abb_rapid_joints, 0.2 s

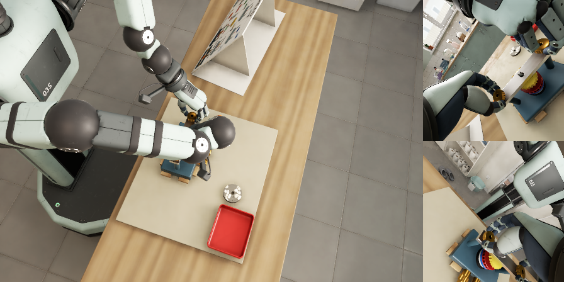R joints 119 -5 19 62 -35 -94 -125, 472 -59 130, -1 0 -100, -100 1 1, 19, tips 13 24 104, 21 55 105, 5 57 106, -8 34 51. L joints 146 4 38 123 35 8 13, 471 69 128, -1 0 -100, -100 5 1, 20, tips 12 -23 104, 20 -56 106, 5 -54 105, -9 -34 51. Torso joints 699. Base. Camera 624 -369 936, -9 42 -90, 95 31 5
T_ROB_R: MoveAbsJ [119.1,-5.4,18.8,62.3,-35.2,-94.5,-125.0], vmax, fine, tool0;
T_ROB_R: g_MoveTo 19.1;
T_ROB_R: Set_thumb [13.0,24.3,104.2];
T_ROB_R: Set_index [20.7,54.8,105.3];
T_ROB_R: Set_middle [5.3,57.3,105.7];
T_ROB_R: Set_ring [-8.5,34.1,50.7];
T_ROB_L: MoveAbsJ [145.6,4.3,37.8,123.4,35.1,8.3,13.4], vmax, fine, tool0;
T_ROB_L: g_MoveTo 19.7;
T_ROB_L: Set_thumb [12.5,-22.8,104.1];
T_ROB_L: Set_index [19.9,-56.0,105.6];
T_ROB_L: Set_middle [5.4,-54.2,105.4];
T_ROB_L: Set_ring [-8.7,-33.9,51.0];
Set_torso [699.0];
Set_base [0.0,0.0,0.0];

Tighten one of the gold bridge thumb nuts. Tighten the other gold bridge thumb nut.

T_ROB_R: MoveAbsJ [121.6,2.2,22.6,70.3,-26.8,-82.4,-112.9], vmax, fine, tool0;
T_ROB_R: g_MoveTo 4.1;
T_ROB_R: Set_thumb [14.9,45.3,96.7];
T_ROB_R: Set_index [18.6,43.9,101.7];
T_ROB_R: Set_middle [4.7,45.1,101.0];
T_ROB_R: Set_ring [-8.5,34.1,49.4];
T_ROB_L: MoveAbsJ [145.9,12.7,29.0,123.2,14.5,7.3,-20.4], vmax, fine, tool0;
T_ROB_L: g_MoveTo 4.4;
T_ROB_L: Set_thumb [14.5,-42.7,97.2];
T_ROB_L: Set_index [18.9,-44.1,101.6];
T_ROB_L: Set_middle [4.4,-43.6,100.9];
T_ROB_L: Set_ring [-8.7,-33.8,49.7];
